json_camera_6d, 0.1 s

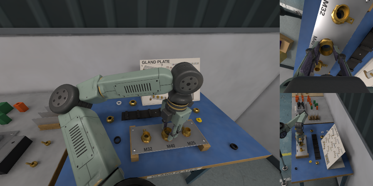R 121 159 393, 0 81 58, -48 -51 71, 38. Base. Camera 1323, 0 -81 -58
{"arm": {"position": [0.121, 0.159, 0.393], "rotation": [-0.877, 0.280, -0.391, -0.481, -0.508, 0.714], "gripper": 0.038}, "base": [0.000, 0.000, 0.000]}

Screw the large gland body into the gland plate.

{"arm": {"position": [0.122, 0.159, 0.393], "rotation": [-1.000, -0.003, 0.003, 0.004, -0.580, 0.815], "gripper": 0.029}, "base": [0.000, 0.000, 0.000]}
